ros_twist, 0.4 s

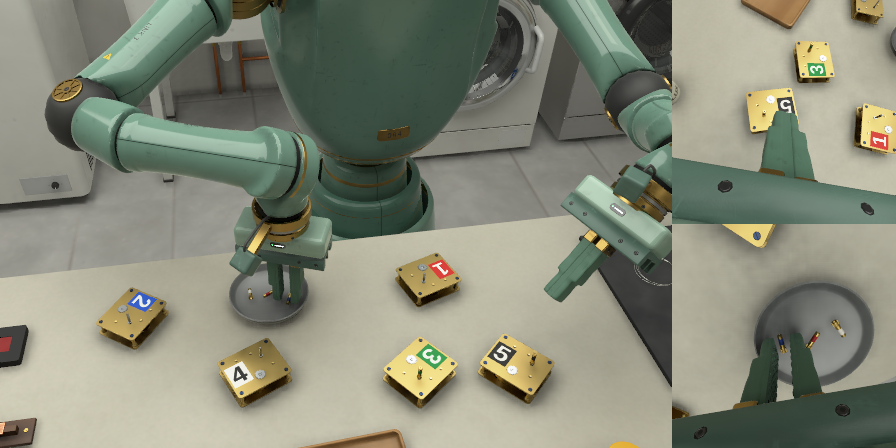R 490 -262 822, -1 0 -100, -46 -89 1, 13. L 651 22 917, 18 -67 -72, -96 -26 0, 0. Camera 1077 -355 1478, -71 19 -67, 26 97 0

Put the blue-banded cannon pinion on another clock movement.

right_twist: {linear: {x: 0.002, y: 0.000, z: -0.018}, angular: {x: 0.00, y: 0.00, z: 0.00}}
right_gripper: {position: 0.013}
left_twist: {linear: {x: 0.000, y: 0.000, z: 0.000}, angular: {x: 0.00, y: 0.00, z: 0.00}}
left_gripper: {position: 0.000}
